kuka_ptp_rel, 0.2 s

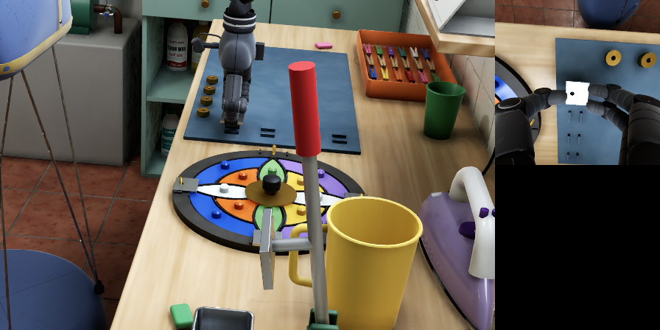R joints 114 37 -118 125 -69 7 78, 614 -160 878, 0 0 -100, -13 99 0, 31, tips 0 -28 159, 15 25 160, -15 25 160. Torso joints 612. Base. Camera 869 -1579 1522, -14 88 -46, 98 19 7

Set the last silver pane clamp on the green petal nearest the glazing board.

PTP_REL {A1 1.71, A2 0.41, A3 0.03, A4 -0.47, A5 -0.29, A6 2.36, A7 -7.05}
GRIP(16.1)
